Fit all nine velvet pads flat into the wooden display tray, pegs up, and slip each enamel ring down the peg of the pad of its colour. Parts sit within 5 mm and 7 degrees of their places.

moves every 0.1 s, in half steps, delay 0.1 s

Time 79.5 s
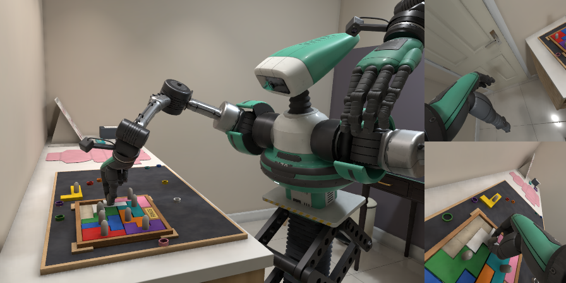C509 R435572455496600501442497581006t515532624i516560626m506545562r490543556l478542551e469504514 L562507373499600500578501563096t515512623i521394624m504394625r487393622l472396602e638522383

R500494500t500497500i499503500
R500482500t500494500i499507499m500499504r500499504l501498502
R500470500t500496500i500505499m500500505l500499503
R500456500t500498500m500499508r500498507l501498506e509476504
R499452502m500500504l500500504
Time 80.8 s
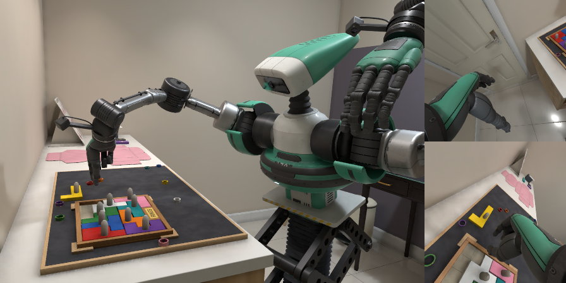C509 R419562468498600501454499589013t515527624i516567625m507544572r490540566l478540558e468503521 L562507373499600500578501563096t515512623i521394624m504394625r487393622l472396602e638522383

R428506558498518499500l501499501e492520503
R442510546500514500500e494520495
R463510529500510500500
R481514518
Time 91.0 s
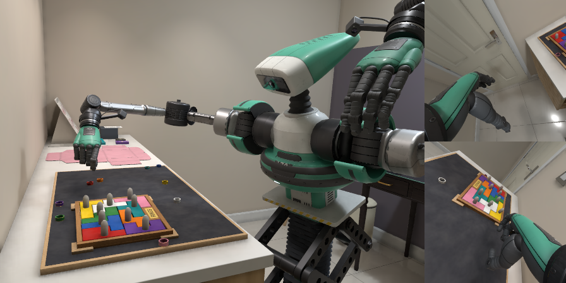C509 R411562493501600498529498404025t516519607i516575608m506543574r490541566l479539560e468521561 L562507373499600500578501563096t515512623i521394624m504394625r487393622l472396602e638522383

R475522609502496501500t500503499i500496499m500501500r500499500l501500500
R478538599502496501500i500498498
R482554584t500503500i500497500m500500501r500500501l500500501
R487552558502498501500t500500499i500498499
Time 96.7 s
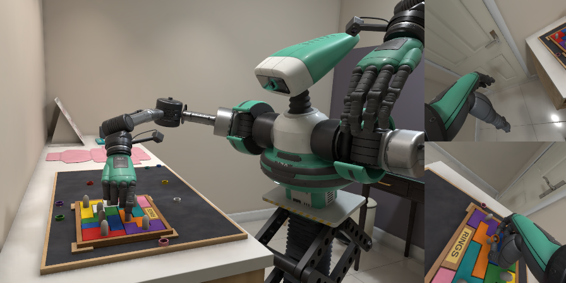C509 R453571431500600500532500405008t517531607i518562608m506544564r490542558l478541552e463518534 L562507373499600500578501563096t515512623i521394624m504394625r487393622l472396602e638522383

R502526501
R499522502
R500514500
R500508500
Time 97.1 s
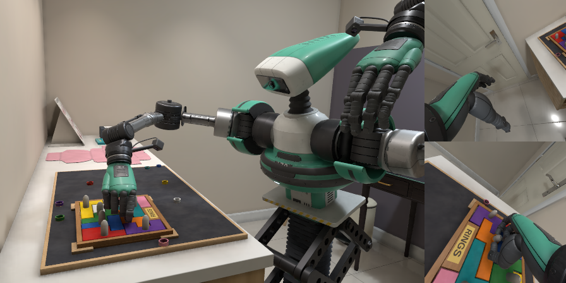C509 R453576431500600500532500405008t517531607i518562608m506544564r490542558l478541552e463521534 L562507373499600500578501563096t515512623i521394624m504394625r487393622l472396602e638522383

hold
hold
hold
Rt500501499i500498499
R500502500t500499500i500499500
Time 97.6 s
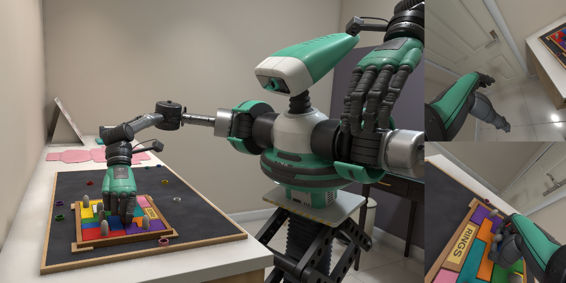C509 R453577431500600500532499405008t517531607i518562608m506544564r490542558l478541552e463521534 L562507373499600500578501563096t515512623i521394624m504394625r487393622l472396602e638522383

Ri500501500
R500498500t500498500i500502500
R500484500t500498500i500503500e501488498
R500468500t500497501i500503500e502482501
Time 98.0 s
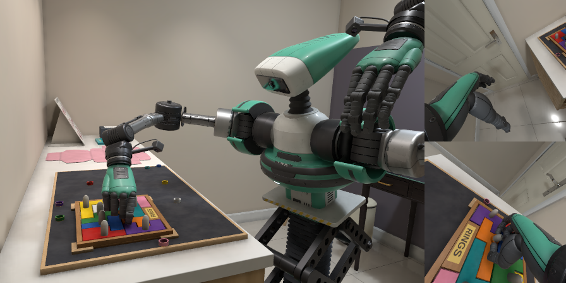C509 R453577431500600500532500405010t517529607i518564608m506544564r490542558l478541552e463521534 L562507373499600500578501563096t515512623i521394624m504394625r487393622l472396602e638522383

R503450503t499494500i499507500m500499504r500500502l500499502e503476503
R506444511m500500506
R516458529m500500506r500499506l501497504
R527480547t500499500m500500506
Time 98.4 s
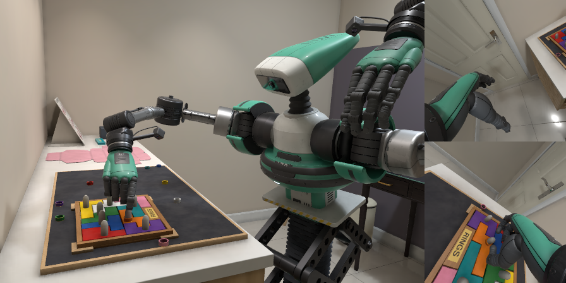C509 R454567432500600499532499405019t517523607i517570608m506544569r490541560l478541554e463517535 L562507372499600500578501563096t515512623i521394624m504394625r487393622l472396602e638522383

R539494570r500499505l501499503
R547498587r500500502l500500502
R553500598m500500501r500500502e522506598
R554500601m500500501l500500502e531508602
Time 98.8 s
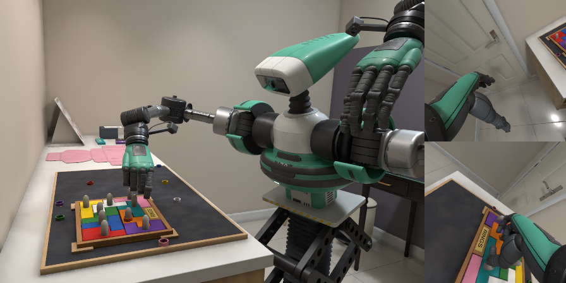C509 R462566447500600499532499405020t517523607i517571608m506544573r490540565l479539558e465517550 L562507372499600500578500563096t515512623i521394624m504394625r487393622l472396602e638522383

R556504600i500499499
R555510597
R549526587
R540540573
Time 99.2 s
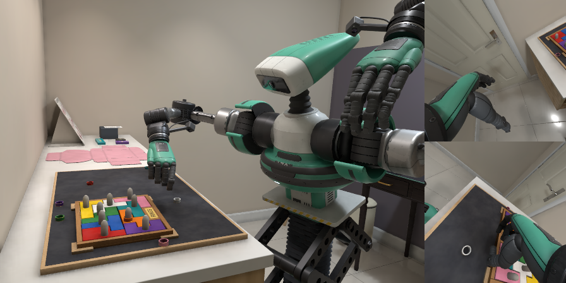C509 R473568468499600499531499405019t517523607i517570607m506544574r490540566l478539559e473521571 L562507373499600500578501563096t515512623i521394624m504394625r487393622l472396602e638522383

R526542549
R515532526
R506518511
R503506503
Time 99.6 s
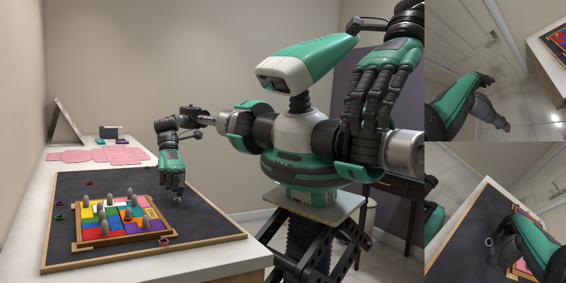C509 R478575476500600499532499405019t517523607i517570607m506544574r490540566l478539559e480526581 L562507373499600500578501563096t515512623i521394624m504394625r487393622l472396602e638522383

hold
hold
R500506500
R500514500
R500522500
